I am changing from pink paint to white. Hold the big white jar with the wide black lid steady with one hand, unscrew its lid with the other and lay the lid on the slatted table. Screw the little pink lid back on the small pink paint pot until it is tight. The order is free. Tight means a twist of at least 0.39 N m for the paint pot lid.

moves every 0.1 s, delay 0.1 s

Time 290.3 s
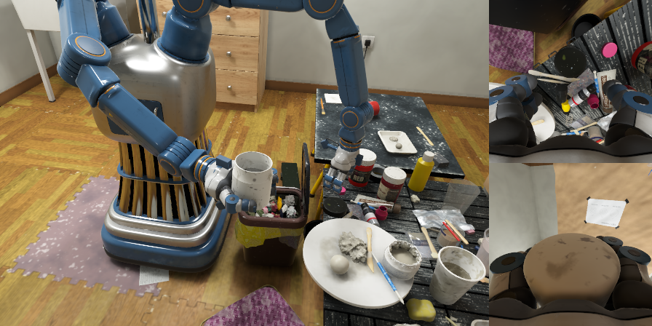C536 R507610375581500442558500581054t500461615i515536617m485540617e408567442 L578658452499600499566501575084t500554616i515448617m485448617e550538475

L496449497499496501500
L492450493498492502500t500505500i500494500m500494500
L488452490497488502500t500508500i500492500m500492500
L484454486496484503500t500507500
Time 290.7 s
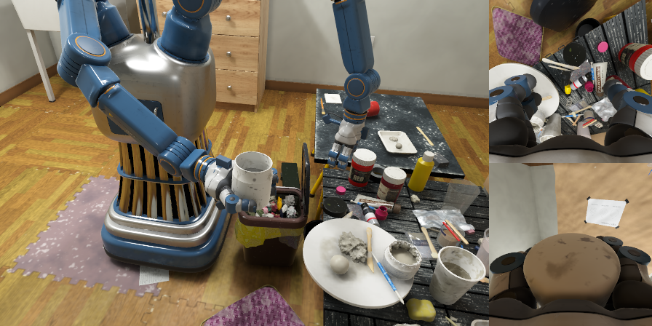C536 R507610375581500442558500581054t500461615i515536617m485540617e408567442 L575636450498600497559503581089t500556616i515445618m485445618e547517477

L480456482495480504500
L477458480494476505500
L475459478493475506500
L475459478494475507500
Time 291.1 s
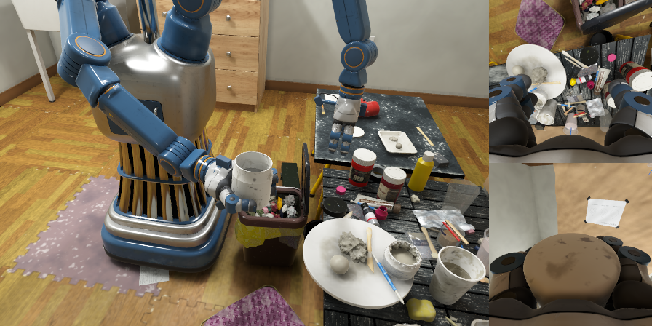C536 R507610375581500442558500581054t500461615i515536617m485540617e408567442 L566616442495599488530513595099t500562616i515440618m485440617e540500479

L475459478494474508500
L474460478494474509500
L473461477494475510500
L472465476494476511500
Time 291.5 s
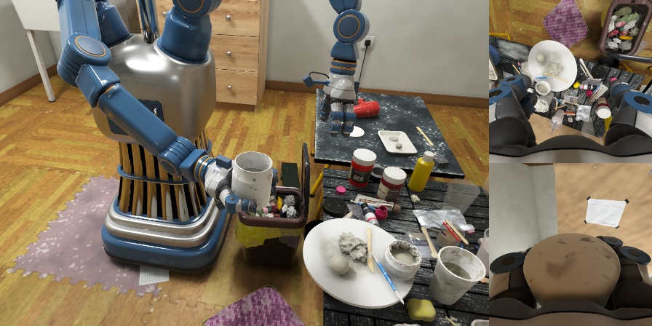C536 R507610375581500442558500581054t500461615i515536617m485540617e408567442 L554599433490597476489523597099t500562616i515440618m485440617e531486481

L471471475493476512500
L470477474492476514500
L469482473491476515500
L467488471490477516500
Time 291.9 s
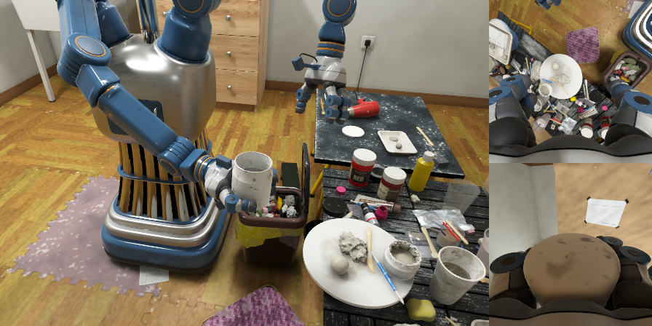C536 R507610375581500442558500581054t500461615i515536617m485540617e408567442 L541587421484591461450526582099t500562616i515440618m485440617e523478483

L465493470490478518500e509506507
L464498469489479520500e520515510
L463502468488480521500
L465503470490482520500
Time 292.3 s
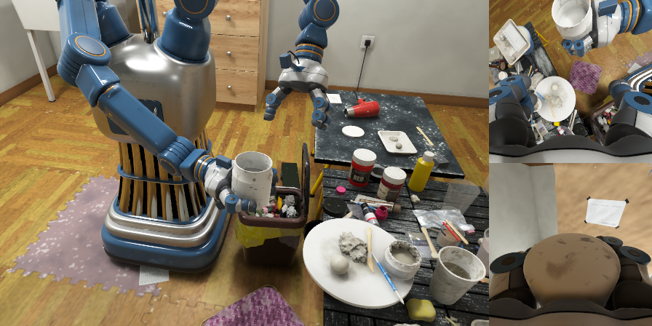C536 R507610375581500442558500581054t500461615i515536617m485540617e408567442 L525585408476577441419518556099t500562616i515440618m485440617e526480485

L471503476492486518500
L477501481493490515500
L485500486495493511500
L491499491496495507500e518542514
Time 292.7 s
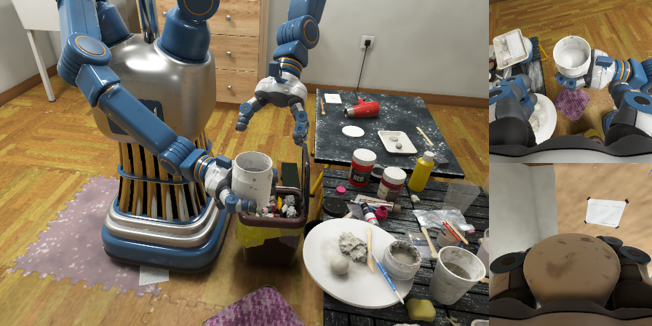C536 R507610375581500442558500581054t500461615i515536617m485540617e408567442 L513586398471564429408500538099t500562616i515440618m485440617e544502495

L495499495e509523507
L498500499499499501500
hold
hold
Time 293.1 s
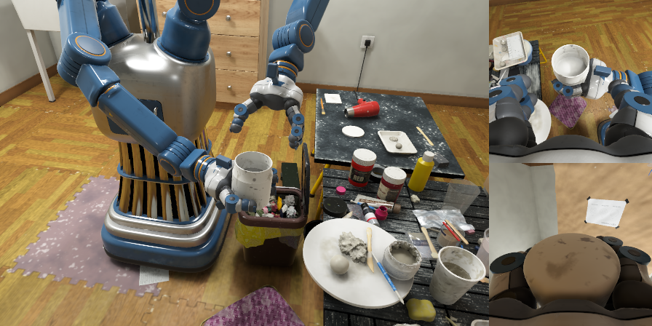C536 R507610375581500442558500581054t500461615i515536617m485540617e409567442 L511586396471561426406497535099t500562616i515440618m485440617e550514499

L498503495t500497500i500503500m500503500
L496508489t500496501
L494513482501501501500t500498500i500502500m500502500
L492516479t500496501i500503501m500503501
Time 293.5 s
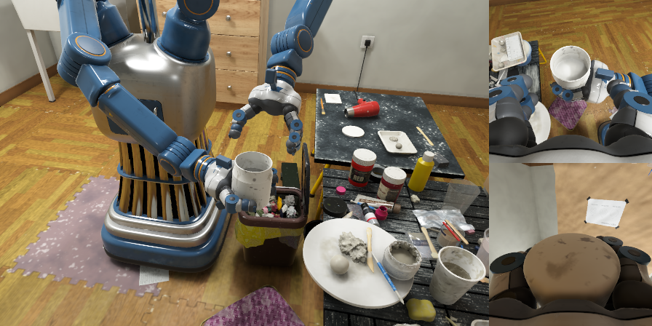C536 R507610375581500442558500581054t500461615i515536617m485540617e409567442 L510588393470561426406497535095t500560616i515442617m485442617e551518498

L491517478t500500499i500501500m500501500
L492517480
L493513484t500501500
L495509488i500499500m500499500
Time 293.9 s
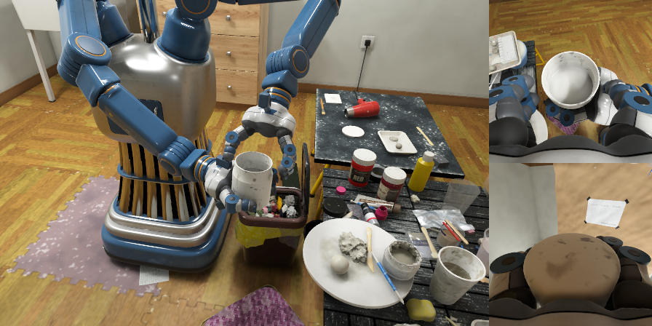C536 R507610375581500442558500581054t500461615i515536617m485540617e409567442 L506596383469561427407496536093t500559616i515443618m485443618e552528488

L497506493
L498503496e501510499
Le500508499
hold
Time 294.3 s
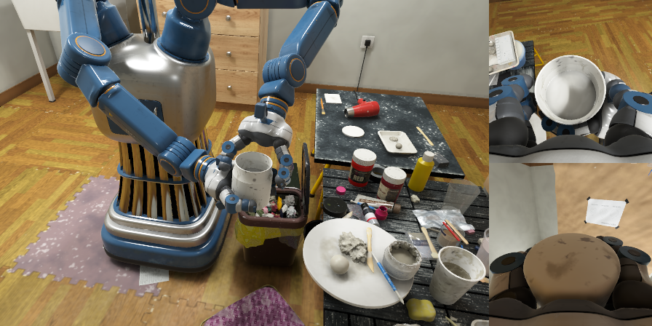C536 R507610375581500442558500581054t500461615i515536617m485540617e409567442 L505598380469561427407496536094t500559616i515442618m485442618e552534484

hold
Lt500498500i500502500m500502500
Lt500492500i500507500m500508500
L500500500t500489500i500511500m500511500
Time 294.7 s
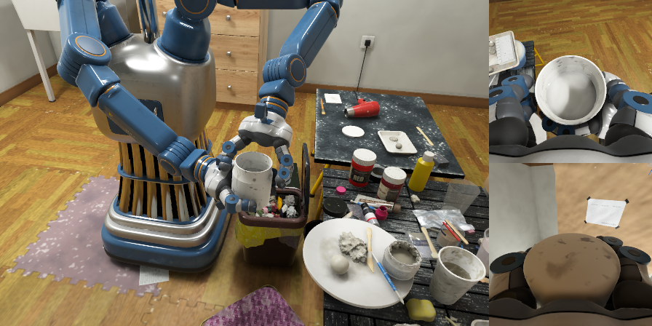C536 R507610375581500442558500581054t500461615i515536617m485540617e409567442 L505598380470561427407496536092t500558616i515443618m485443618e552535484

Lt500489500i500511500m500511500
Lt500489500i500511500m500511500
Lt500499500i500511500m500511500
Lt500495500i500502500m500503500
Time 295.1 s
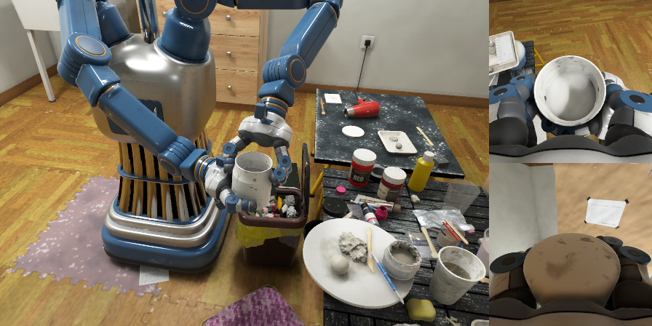C536 R508610375581500442558500581054t500461615i515536617m485540617e409567442 L505598380470561427407496536071t500548616i515455618m485453618e552535484

Lt500485498i500507499m500510499
Lt500475494i500513497m500517497
Li500514497m500518497
Lt500474493i500518496m501523495
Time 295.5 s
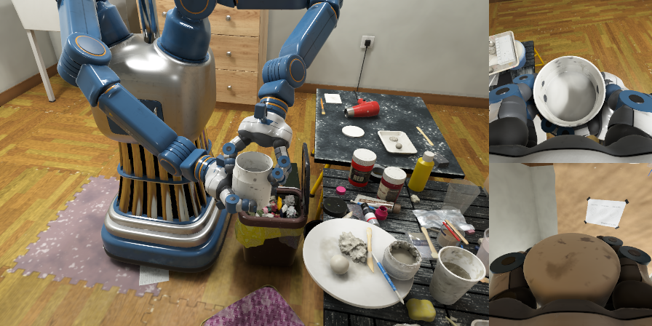C536 R508610375581500442558500581054t500461615i516536617m485540617e409567442 L505598380470561427407496536068t500546616i515457617m484454618e552535484

hold
hold
Rt500512497i499489497m500494499
Rt500499500i500499500m500499500
